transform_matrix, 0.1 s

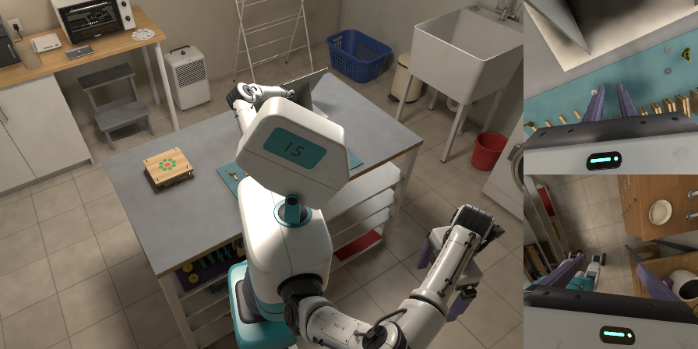R 359 -254 1238, 0 0 -100, 0 -100 0, 128. L 213 715 915, 1 1 -100, 99 11 1, 29. Base. Camera -102 -650 2132, 10 69 -72, 98 -18 -4
right matrix: 1.000 -0.001 0.000 0.359 -0.001 -1.000 0.000 -0.254 0.000 0.000 -1.000 1.238; gripper: 0.128
left matrix: -0.106 0.994 0.006 0.213 0.994 0.106 0.005 0.715 0.005 0.006 -1.000 0.915; gripper: 0.029
base: 0.000 0.000 0.000

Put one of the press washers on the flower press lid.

right matrix: 1.000 -0.001 0.001 0.359 -0.001 -1.000 0.000 -0.254 0.001 0.000 -1.000 1.238
left matrix: -0.106 0.994 0.004 0.213 0.994 0.106 0.004 0.715 0.003 0.004 -1.000 0.908
